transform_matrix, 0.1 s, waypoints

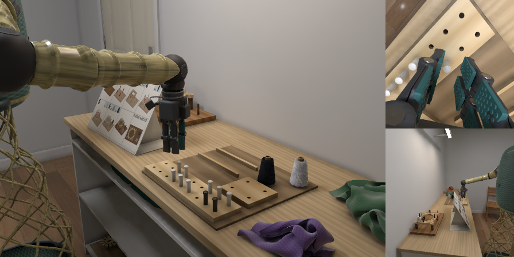R 453 -582 112, 0 1 -100, 88 47 1, 26. Base. Camera -98 -1460 521, 55 77 -33, 81 -58 -1
matrix: -0.471 0.882 0.001 0.453 0.882 0.471 0.011 -0.582 0.010 0.006 -1.000 0.112; gripper: 0.026
base: 0.000 0.000 0.000

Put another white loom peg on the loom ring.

matrix: -0.464 0.886 -0.003 0.452 0.886 0.464 0.004 -0.583 0.005 -0.001 -1.000 0.093
base: 0.000 0.000 -0.001
